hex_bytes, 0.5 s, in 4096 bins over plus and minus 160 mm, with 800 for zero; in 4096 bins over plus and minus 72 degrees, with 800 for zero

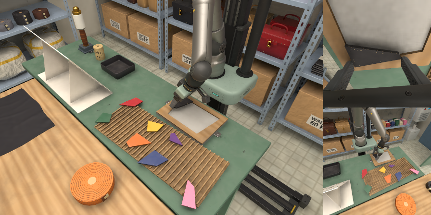R 68 683 743, -29 91 29, -70 0 -71, 86. Base. Camera 1481, -1 70 71, 100 2 0

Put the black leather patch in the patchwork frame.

8087E5858800800800412800800800
